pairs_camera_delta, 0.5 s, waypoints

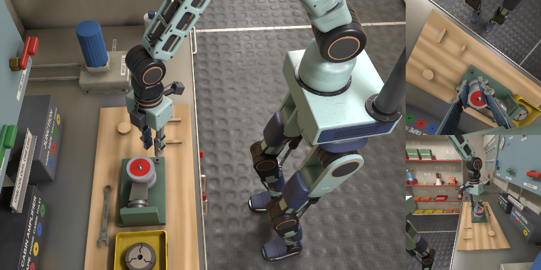R -129 27 1063, -4 61 79, 80 49 -34, 25. Base. Camera 1010, 0 -57 -82

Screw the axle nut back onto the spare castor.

position x=+1 y=+11 z=+24 rotation rx=+3.0 ry=-0.6 rz=-5.0
